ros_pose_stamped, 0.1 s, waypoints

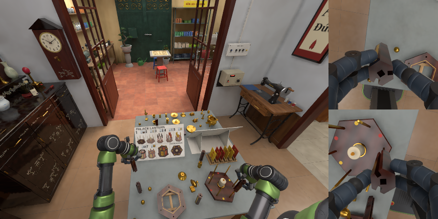R 390 -492 1068, 4 -13 -99, -95 -32 0, 20, tips 0 -20 145, 12 17 146, -12 18 147. L 542 128 1157, 17 1 -98, 9 -100 0, 17, tips 0 17 145, 12 -15 146, -12 -20 146. Base. Head -6 38. Camera 119 -11 1841, 78 -9 -61, -11 -99 0
right_pose: {position: {x: 0.3900, y: -0.4918, z: 1.0681}, orientation: {x: 0.811, y: -0.581, z: 0.054, w: 0.040}}
right_gripper: {position: 0.0196}
right_thumb: {thumb_x: 0.0000, thumb_y: -0.0195, thumb_z: 0.1454}
right_index: {index_x: 0.0115, index_y: 0.0167, index_z: 0.1460}
right_middle: {middle_x: -0.0115, middle_y: 0.0177, middle_z: 0.1468}
left_pose: {position: {x: 0.5424, y: 0.1279, z: 1.1566}, orientation: {x: -0.995, y: -0.043, z: -0.088, w: 0.003}}
left_gripper: {position: 0.0174}
left_thumb: {thumb_x: 0.0000, thumb_y: 0.0169, thumb_z: 0.1454}
left_index: {index_x: 0.0115, index_y: -0.0155, index_z: 0.1460}
left_middle: {middle_x: -0.0115, middle_y: -0.0197, middle_z: 0.1462}
base: {forward: 0.0000, left: 0.0000, turn_left: 0.000}
head: {pan: -0.110, tilt: 0.660}

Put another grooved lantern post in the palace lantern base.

right_pose: {position: {x: 0.3901, y: -0.4921, z: 1.0625}, orientation: {x: 0.811, y: -0.581, z: 0.054, w: 0.040}}
right_gripper: {position: 0.0049}
right_thumb: {thumb_x: 0.0000, thumb_y: -0.0110, thumb_z: 0.1429}
right_index: {index_x: 0.0115, index_y: 0.0115, index_z: 0.1451}
right_middle: {middle_x: -0.0115, middle_y: 0.0087, middle_z: 0.1438}
left_pose: {position: {x: 0.5426, y: 0.1280, z: 1.1566}, orientation: {x: -0.995, y: -0.048, z: -0.088, w: 0.003}}
left_gripper: {position: 0.0017}
left_thumb: {thumb_x: 0.0000, thumb_y: 0.0092, thumb_z: 0.1430}
left_index: {index_x: 0.0115, index_y: -0.0136, index_z: 0.1457}
left_middle: {middle_x: -0.0115, middle_y: -0.0090, middle_z: 0.1433}
base: {forward: 0.0003, left: 0.0001, turn_left: 0.000}
